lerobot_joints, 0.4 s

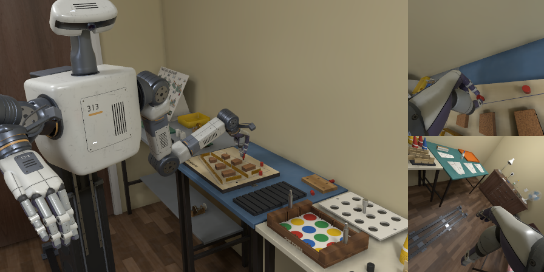R joints 35 80 -6 126 -103 89 -143, 445 -368 369, 0 0 -100, 100 0 0, 96, tips 15 -12 123, 21 106 124, 4 106 125, -13 107 122, -28 104 102. L joints -15 14 78 103 0 -78 27, 84 729 51, -2 5 -100, 16 -99 -5, 2, tips 15 -34 125, 16 -58 126, 7 -44 67, -10 -40 59, -21 -40 54. Torso joints 728. Base. Camera 1075 -665 751, -62 71 -34, 76 65 -5
{"right_j1.pos": 34.8, "right_j2.pos": 80.3, "right_j3.pos": -6.3, "right_j4.pos": 126.4, "right_j5.pos": -102.8, "right_j6.pos": 89.0, "right_j7.pos": -143.2, "right_grip.pos": 100, "right_thumb_x.pos": 14.9, "right_thumb_y.pos": -12.0, "right_thumb_z.pos": 123.1, "right_index_x.pos": 21.1, "right_index_y.pos": 105.6, "right_index_z.pos": 124.2, "right_middle_x.pos": 3.9, "right_middle_y.pos": 106.3, "right_middle_z.pos": 125.3, "right_ring_x.pos": -12.6, "right_ring_y.pos": 106.7, "right_ring_z.pos": 121.6, "right_little_x.pos": -28.1, "right_little_y.pos": 104.4, "right_little_z.pos": 102.2, "left_j1.pos": -14.7, "left_j2.pos": 14.3, "left_j3.pos": 77.6, "left_j4.pos": 103.3, "left_j5.pos": -0.3, "left_j6.pos": -77.8, "left_j7.pos": 27.3, "left_grip.pos": 2, "left_thumb_x.pos": 15.0, "left_thumb_y.pos": -33.8, "left_thumb_z.pos": 124.6, "left_index_x.pos": 15.7, "left_index_y.pos": -58.0, "left_index_z.pos": 125.8, "left_middle_x.pos": 6.7, "left_middle_y.pos": -44.0, "left_middle_z.pos": 67.1, "left_ring_x.pos": -9.7, "left_ring_y.pos": -40.2, "left_ring_z.pos": 59.5, "left_little_x.pos": -21.2, "left_little_y.pos": -39.8, "left_little_z.pos": 53.7, "t1.pos": 727.9, "forward.pos": 0.0, "left.pos": 0.0, "turn_left.pos": 0.0}

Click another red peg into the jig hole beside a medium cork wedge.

{"right_j1.pos": 35.1, "right_j2.pos": 80.1, "right_j3.pos": -6.5, "right_j4.pos": 126.4, "right_j5.pos": -102.9, "right_j6.pos": 89.2, "right_j7.pos": -143.1, "right_grip.pos": 100, "right_thumb_x.pos": 14.9, "right_thumb_y.pos": -12.0, "right_thumb_z.pos": 123.1, "right_index_x.pos": 21.1, "right_index_y.pos": 105.6, "right_index_z.pos": 124.3, "right_middle_x.pos": 3.9, "right_middle_y.pos": 106.3, "right_middle_z.pos": 125.3, "right_ring_x.pos": -12.6, "right_ring_y.pos": 106.7, "right_ring_z.pos": 121.6, "right_little_x.pos": -28.1, "right_little_y.pos": 104.3, "right_little_z.pos": 102.2, "left_j1.pos": -14.7, "left_j2.pos": 14.0, "left_j3.pos": 77.3, "left_j4.pos": 103.2, "left_j5.pos": -0.8, "left_j6.pos": -77.2, "left_j7.pos": 27.5, "left_grip.pos": 0, "left_thumb_x.pos": 15.3, "left_thumb_y.pos": -42.2, "left_thumb_z.pos": 122.4, "left_index_x.pos": 16.8, "left_index_y.pos": -50.4, "left_index_z.pos": 123.7, "left_middle_x.pos": 6.7, "left_middle_y.pos": -44.4, "left_middle_z.pos": 64.4, "left_ring_x.pos": -9.8, "left_ring_y.pos": -40.9, "left_ring_z.pos": 58.3, "left_little_x.pos": -21.1, "left_little_y.pos": -40.7, "left_little_z.pos": 52.1, "t1.pos": 727.9, "forward.pos": 0.0, "left.pos": 0.0, "turn_left.pos": 0.0}
